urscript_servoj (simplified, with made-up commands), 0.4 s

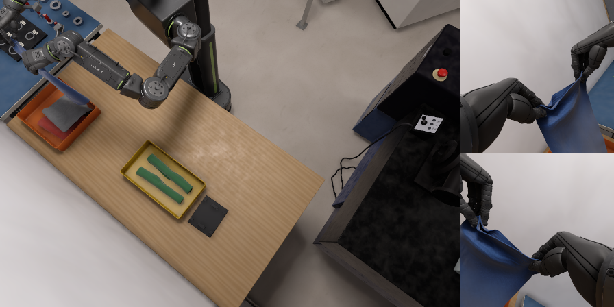R joints 145 44 -120 104 78 -45 65, 588 -145 1222, 45 19 -88, 88 10 47, 0, tips 13 35 105, 18 42 105, 3 40 106, -11 38 103, -23 40 92. L joints 100 29 -64 96 63 -64 57, 582 -13 1224, 32 -46 -83, -85 26 -47, 0, tips 14 -34 105, 19 -45 106, 3 -39 106, -10 -38 102, -24 -40 92. Torso joints 653. Base. Camera 497 886 2095, -20 -21 -96, -72 70 0
right: servoj([2.5246, 0.7728, -2.1029, 1.8098, 1.3570, -0.7865, 1.1384])
right: rq_move(255)
right: set_thumb([0.013, 0.035, 0.105])
right: set_index([0.018, 0.042, 0.105])
right: set_middle([0.003, 0.040, 0.106])
right: set_ring([-0.011, 0.038, 0.103])
right: set_little([-0.023, 0.040, 0.092])
left: servoj([1.7403, 0.4993, -1.1088, 1.6798, 1.0979, -1.1166, 0.9903])
left: rq_move(255)
left: set_thumb([0.014, -0.034, 0.105])
left: set_index([0.019, -0.045, 0.106])
left: set_middle([0.003, -0.039, 0.106])
left: set_ring([-0.010, -0.038, 0.102])
left: set_little([-0.024, -0.040, 0.092])
set_torso([0.653])
set_base([0.000, 0.000, 0.0000])

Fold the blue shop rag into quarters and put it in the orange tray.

right: servoj([2.5063, 0.7689, -2.1089, 1.8711, 1.2378, -0.8420, 1.2930])
right: rq_move(254)
right: set_thumb([0.018, 0.074, 0.079])
right: set_index([0.015, 0.019, 0.094])
right: set_middle([0.004, 0.028, 0.099])
right: set_ring([-0.011, 0.039, 0.103])
left: servoj([1.6874, 0.5136, -1.1013, 1.6452, 1.1509, -1.0398, 0.8767])
left: set_thumb([0.019, -0.072, 0.080])
left: set_index([0.015, -0.020, 0.093])
left: set_middle([0.005, -0.027, 0.098])
left: set_little([-0.023, -0.041, 0.092])
set_base([0.000, 0.000, -0.0001])
